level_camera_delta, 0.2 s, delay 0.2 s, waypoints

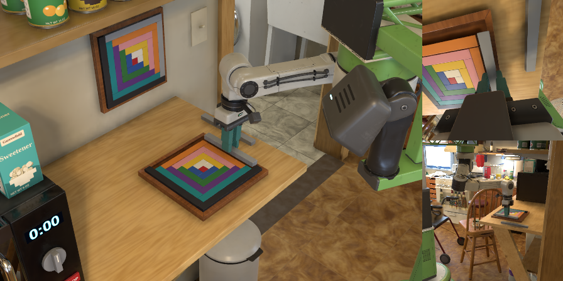R 52 883 1164, -5 100 -5, 69 7 72, 19. Base. Camera 1921, 0 60 80, 100 0 0

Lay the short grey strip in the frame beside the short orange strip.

R497502493500500500482 B500500500
